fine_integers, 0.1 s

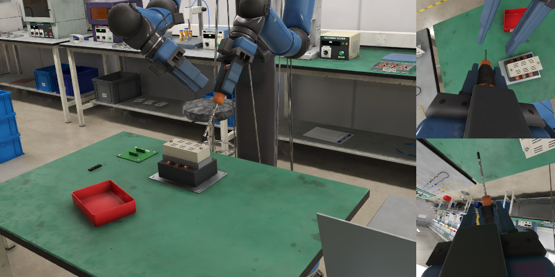R 656 -16 292, -16 70 -70, -76 -54 -37, 44. L 624 39 273, 56 -26 -79, -69 -67 -27, 31. Base. Camera 1668 281 560, -90 -25 -36, -25 97 -5
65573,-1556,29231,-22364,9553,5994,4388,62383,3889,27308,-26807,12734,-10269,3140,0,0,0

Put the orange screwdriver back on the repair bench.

65604,-1554,29191,-22370,9564,6016,4388,62406,3855,27278,-26798,12770,-10250,31,13,0,2
